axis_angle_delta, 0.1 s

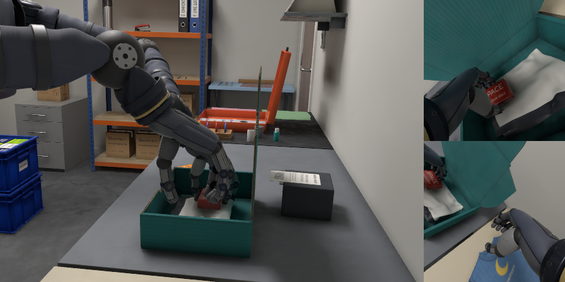R 611 -250 162, 0 0 -100, 91 42 0, 40, tips 15 19 124, 21 74 126, 4 75 125, -12 75 121, -27 77 109. L 607 55 34, 0 0 -100, -100 2 0, 47, tips 15 -14 124, 21 -76 125, 4 -77 125, -12 -77 122, -28 -73 109. Base. Camera 708 -820 386, -12 96 -24, 99 13 3

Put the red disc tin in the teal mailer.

right position: 0.0 0.0 0.0; gripper: 4.0; thumb: 0.0 0.0 0.0; index: 0.0 0.0 0.0; middle: 0.0 0.0 0.0; ring: -0.1 -0.1 0.1; little: 0.0 0.0 0.0
left position: 0.0 0.0 -0.8; rotation: -0.39 -0.71 0.59 0.1; gripper: 3.2; thumb: 0.1 -2.0 -0.3; index: 0.0 1.0 -0.2; middle: -0.1 0.6 -0.1; ring: 0.0 0.3 0.0; little: 0.0 0.0 0.0
base: 0.0 0.0 0.0
